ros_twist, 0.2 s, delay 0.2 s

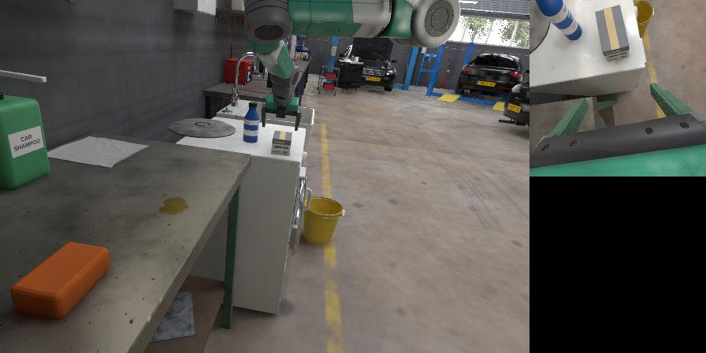R 323 -312 1015, 3 -52 -85, -100 -6 0, 110. Base. Camera 217 878 1298, 11 -92 -38, -98 -16 9

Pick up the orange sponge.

twist: {linear: {x: 0.000, y: 0.000, z: 0.000}, angular: {x: 0.00, y: 0.00, z: 0.00}}
gripper: {position: 0.110}
cmd_vel: {linear: {x: 0.000, y: 0.240}, angular: {z: 0.00}}
